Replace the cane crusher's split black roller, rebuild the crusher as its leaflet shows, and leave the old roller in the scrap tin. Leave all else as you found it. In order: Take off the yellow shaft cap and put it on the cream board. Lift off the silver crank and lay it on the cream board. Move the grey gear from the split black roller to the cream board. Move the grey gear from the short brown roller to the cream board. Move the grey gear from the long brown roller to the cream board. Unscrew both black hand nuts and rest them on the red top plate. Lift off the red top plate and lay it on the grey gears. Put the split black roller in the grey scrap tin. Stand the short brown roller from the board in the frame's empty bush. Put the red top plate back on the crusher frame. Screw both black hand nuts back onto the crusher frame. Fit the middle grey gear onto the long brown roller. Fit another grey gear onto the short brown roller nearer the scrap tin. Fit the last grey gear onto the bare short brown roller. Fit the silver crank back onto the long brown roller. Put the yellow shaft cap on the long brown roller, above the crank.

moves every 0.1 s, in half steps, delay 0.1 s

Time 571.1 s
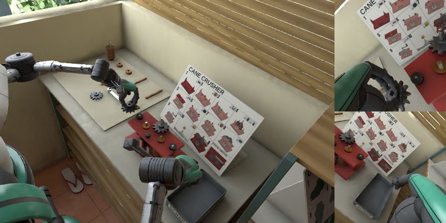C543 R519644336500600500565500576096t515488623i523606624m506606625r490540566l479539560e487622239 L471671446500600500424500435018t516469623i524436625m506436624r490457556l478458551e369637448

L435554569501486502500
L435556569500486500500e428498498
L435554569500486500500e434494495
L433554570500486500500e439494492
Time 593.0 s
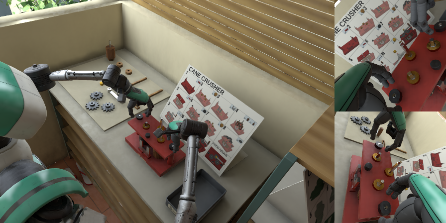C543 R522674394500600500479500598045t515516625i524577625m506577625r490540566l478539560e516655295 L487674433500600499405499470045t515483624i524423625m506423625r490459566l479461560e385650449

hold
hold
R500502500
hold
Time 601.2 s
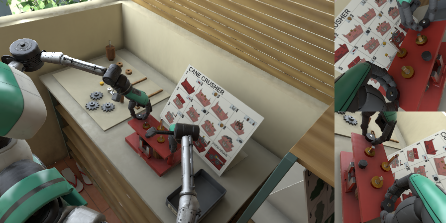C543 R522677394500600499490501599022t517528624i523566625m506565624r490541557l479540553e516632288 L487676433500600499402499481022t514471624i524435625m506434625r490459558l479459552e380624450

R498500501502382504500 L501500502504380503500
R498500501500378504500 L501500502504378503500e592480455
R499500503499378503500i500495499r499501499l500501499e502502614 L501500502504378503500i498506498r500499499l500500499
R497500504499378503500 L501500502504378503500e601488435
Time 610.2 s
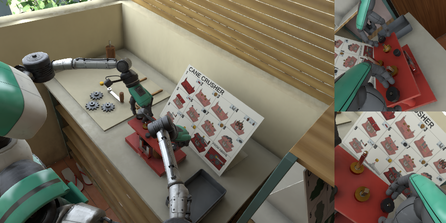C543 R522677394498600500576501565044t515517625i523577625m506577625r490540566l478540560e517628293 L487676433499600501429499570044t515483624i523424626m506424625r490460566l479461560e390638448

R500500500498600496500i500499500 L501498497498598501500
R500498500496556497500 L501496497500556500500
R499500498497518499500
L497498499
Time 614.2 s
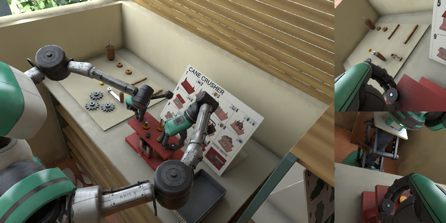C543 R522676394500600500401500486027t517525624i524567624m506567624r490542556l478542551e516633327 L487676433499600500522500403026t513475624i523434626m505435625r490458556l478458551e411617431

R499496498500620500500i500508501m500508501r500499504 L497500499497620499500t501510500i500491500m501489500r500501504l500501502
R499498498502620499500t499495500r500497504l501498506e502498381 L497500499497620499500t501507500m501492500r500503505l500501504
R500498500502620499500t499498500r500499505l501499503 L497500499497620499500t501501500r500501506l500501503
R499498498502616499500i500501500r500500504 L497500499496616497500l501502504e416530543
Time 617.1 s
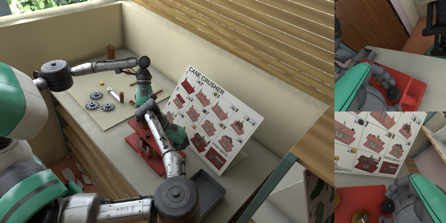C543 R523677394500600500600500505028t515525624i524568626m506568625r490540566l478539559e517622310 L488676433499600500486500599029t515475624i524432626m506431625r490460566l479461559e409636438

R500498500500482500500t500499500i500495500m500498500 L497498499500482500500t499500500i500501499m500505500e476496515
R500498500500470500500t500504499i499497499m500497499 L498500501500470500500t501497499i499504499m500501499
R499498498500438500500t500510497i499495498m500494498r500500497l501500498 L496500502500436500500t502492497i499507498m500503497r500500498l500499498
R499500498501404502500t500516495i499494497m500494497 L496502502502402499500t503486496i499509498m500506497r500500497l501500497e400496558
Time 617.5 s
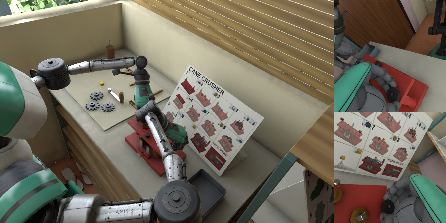C543 R523676394500600500598500518023t516525625i524563626m506565626r490540566l478539559e517622307 L487676433499600500474500597024t514474625i524434625m506435626r490460566l479461559e405636440

R499498498501386502500i499494498r500500497l501501497 L496500500502386499500i499509498r500500497l501499497
R498496496501384502500t499515496i499493499m500493498r500500497 L496498500500384500500r500500497l501499497e405460535
R499496498502392499500l500500498 L497498499499392498500r500500497e428442518
R501498497503398501500i499492498r500500497l500500498 L496500500499398498500r500500497l500500498
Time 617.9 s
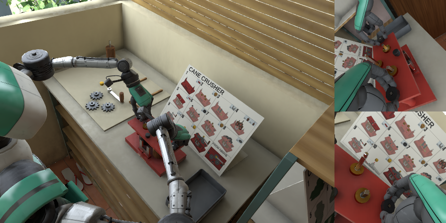C543 R522677394499600498563502578021t517528624i524563625m506565625r490541562l479540556e516628291 L487676433499600500417499556021t514471624i524435626m507435625r490460562l479460556e386633450

R501498497503402501500 L496500500502402499500r500500497l500500498
R502498499501404502500r500500497l500501498 L497500499503402501500e499432485
R500498500501404502500 L497500499503402501500t504489497r500499497l500499498
R500500500499396503500t498514496r500501498l500501498 L497500499501396502500
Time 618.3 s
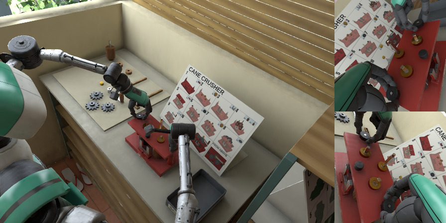C543 R522676394500600499491501600021t517528624i524563626m506564626r491540559l479541554e516631289 L487676433499600500402499482021t514471624i524435626m507435625r490460559l479460553e381617448

R500500500499386503500e515504574 L498500501503386501500
R500500500502380504500 L500498500503380501500
R501498502502378504500r499501499l500501499 L500498500504378503500i498510497r499499499l500499499
R501500502499378503500e498500619 L500498500504378503500e597492439
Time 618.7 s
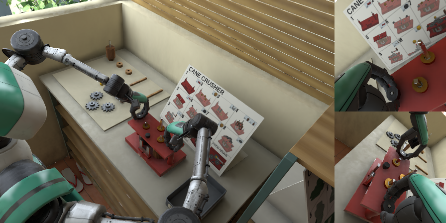C543 R522676394500600500430501572021t516528624i524563626m506564626r491541557l478541552e518632301 L487676433500600499435499424021t515472624i524435626m507437625r490459557l479459552e390612443

R499500503498378501500 L500498500504378503500
R499500503498378501500m499492497r500501499 L502496499505378502500t503487497i498508498m499503499r500498499
R497500504498384501500e473494607 L502496499504384503500
R497498504498420501500 L502496499503422501500
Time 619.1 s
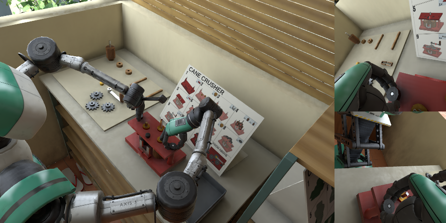C543 R523676394500600500400500496021t516528624i524563626m506564626r490542556l478542551e517632323 L487676432500600499513499401021t515473624i524436625m506437625r490458556l478458551e409613431

R497498504498464501500 L500496500503464501500
hold
L501496502500498500500
hold
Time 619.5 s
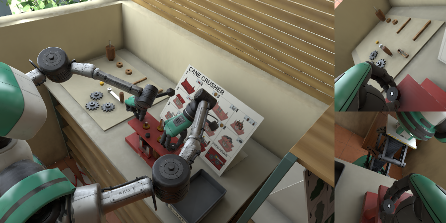C543 R523676394499600500408499462021t517528624i524563626m506564625r490543556l478542551e514631332 L487676432499600500546500411021t515472624i523435626m505437625r490457556l478458551e416617426

Rt498508498i499496499m500496498 L499498503500502500500t502493498i500505499m500502499
R497500504500502500500t500501500i500499500m500499500 Lt500499500i500501500m500501500e498508505
R497500504500510500500t500499500i500501500m500501500 L499496503500510500500t500501500i500499500m500499500
R497500504500522500500t500499500i500502500m500502500 L499498503500522500500t500501500i499498500m500498500
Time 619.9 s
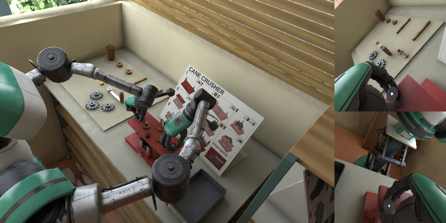C543 R523676394499600500407499463022t517527625i524564626m506565626r490543556l478542551e515631332 L487676432499600500545500411023t514474624i524435626m505437625r490457556l478458551e416618427

R498500501499548498500t499498500i500502500m500502500 L501498502500548500500t500501500i500497500m500497500
R497500499499582498500t499498500i500502500m500503500e519500429 L498502501497582499500t500501500i500497500m500497500
R499498498500608500500t499493500i499509499m500508500r500498502l500499501 L498500501497608499500t500507500i500492500m500491500r500501502l500501501e423490564
R499496498502618499500t499491500i499511499m500509500r500498506l501497503 L496500500497618499500t501510499i500491499m500490500r500502506l501502505
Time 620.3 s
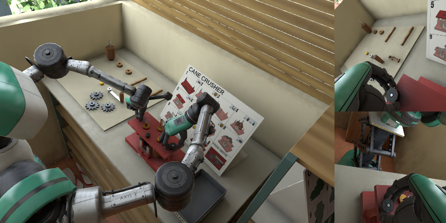C543 R522676394500600499400500494027t516525625i524567626m506567626r490543556l478542551e517632325 L487676433499600500515500401028t514476624i523432626m505434625r490457556l478458551e410615432

R499498498502620499500t499494500i500508500r500500505l500499503e508500380 L497502499497620499500i500494499m501492500r500501504l500501504
R500496500502620499500i500503500r500500503l501499505 L499500498497620499500t500502500r500503504l501502504
R499498498503620501500r500500502l500499504 L499500498497618499500r500502504l501502503e414524546
R499500498502616499500r500500502l501499504e486492410 L497500499496614497500l501501503
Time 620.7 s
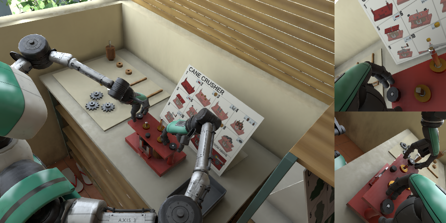C543 R523676394501600499428501569044t515517625i524577626m506576626r490541561l478540555e519631302 L487675433499600500438499422046t515485624i523424625m506424625r490459561l478460555e392617444

R499498498502610499500r500500502 L500498500496610497500t500499500
R500496500502602499500r500500502 L500498500496604497500t500499500r500500502l500500501
R500500500502598499500r500500502l500500501 L500502500496600497500l500500501
R501498502501598497500 L503500501496598497500r500499502l500500501
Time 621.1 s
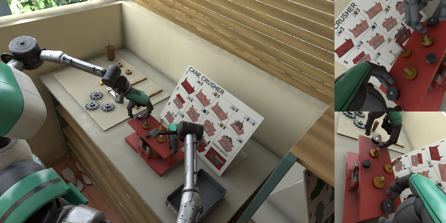C543 R522676394499600499504501600044t515517625i523577625m506576626r490541564l479539559e516630287 L487675433499600500400499496044t515483624i523424625m506424625r490461565l479461558e380626450

R500500500501598497500r500499501e502480512 L503500501497598499500
R500500500501602497500r500499501 L502500499497602499500
R502498499499610498500 L502500499497610499500
R501498502499618498500e511468592 L502500499497616499500
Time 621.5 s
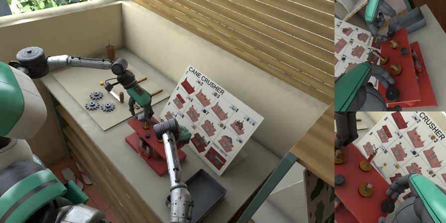C543 R522676394499600500568501574044t515517625i523577625m506576626r490540566l479539560e517626293 L487675433499600500421499561044t515483624i523424625m506424625r490460566l479461559e389636449

R501500502499620498500 L502500499497620499500
R500500500498602496500 L502498499498604501500
R499498498496560497500e498484564 L500498496500562500500
hold
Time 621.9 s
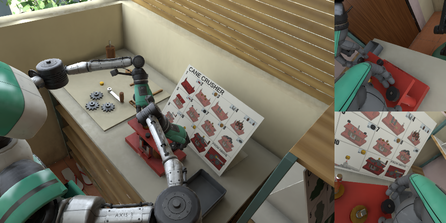C543 R523677394499600501599501514044t515517625i523577625m506576626r490540566l479539560e517622307 L487676433500600499478501597044t515483624i523424625m506424625r490460566l479461559e406638440

R499498498497504499500 L497498499
hold
Rt500502500i500499500m500497500 Lt500499500i500501500m500501500
Rt500508500i500493500m500492500 Lt500493500i500506500m500507500
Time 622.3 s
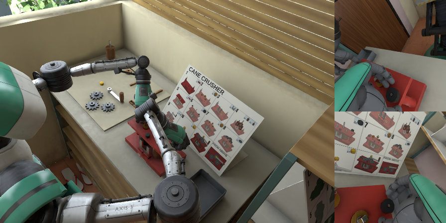C543 R522676394500600500600500504044t515517625i523577625m506576626r490540566l479539560e517621311 L487676433500600500487500599044t515483624i523424625m506424625r490460566l479461559e409637437

R500500500500498500500t500512500i500488500m500487500 L500500500500498500500t500488500i500511500m500512500
R499498498500494500500t500512500i500488500m500488500 L500498500500494500500t500489500i500511500m500512500
R499498498500492500500t500507500m500494499 L500498500500492500500t500490500i500510500m500505500
R500498500500484500500t500499499i500497500m500499499 L500500500500484500500t500501500i500499500m500501500
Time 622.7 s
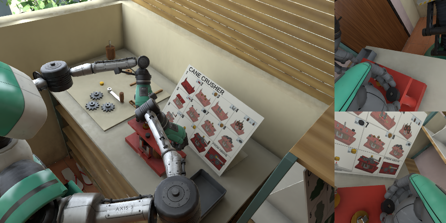C543 R523676394500600500600500506024t515526625i524566626m506565626r490540566l479539560e517621310 L487676433500600500485500599025t515474624i523434625m506434625r490460566l479461559e408637438

R500498500500474500500t500506498i500497499m500495498 L498500501500474500500t501496498i500500499m500503498r500500499e471498522
R500498500501444502500t500512496i499495498m500493497r500500498l500500498 L498502501501444502500t501490497i499503499m500506498r500500497l500499498
R497498499501408502500t500517496i499494498m500492497r500500497l501500497 L498500501501408502500t502486496i499507498m499507497l501500497
R497498499500388500500r500500497e495528405 L496500500502388499500r500500497l501499497e391490556
